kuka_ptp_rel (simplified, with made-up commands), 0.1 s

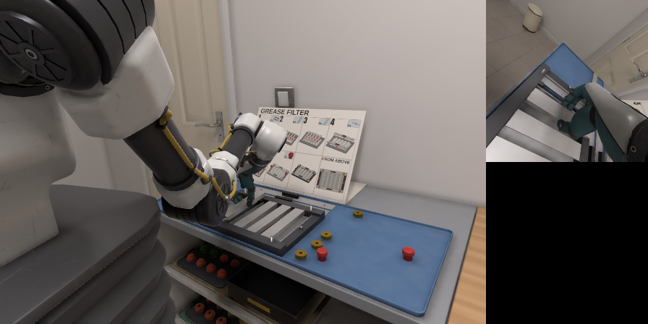R joints 35 -7 71 27 -88 -66, 563 -75 905, 5 -2 -100, 31 95 0, 25, tips 16 26 125, 24 67 125, 7 67 125, -11 43 56, -22 42 51. Torso joints 441. Base. Camera -191 -405 1284, 88 37 -30, 37 -93 -7

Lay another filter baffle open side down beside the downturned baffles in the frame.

PTP_REL {A1 -0.02, A2 0.06, A3 -0.32, A4 0.07, A5 0.29, A6 -0.17}
GRIP(10.4)
